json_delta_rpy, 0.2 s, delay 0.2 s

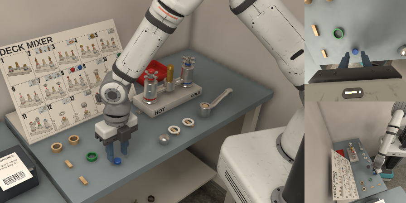R 267 462 39, 0 0 -100, 39 -92 0, 36. Camera -453 610 725, 78 -27 -57, -29 -95 4

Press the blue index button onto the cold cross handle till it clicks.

{"arm": {"position": {"x": 0.1, "y": 0.0, "z": -8.0}}}
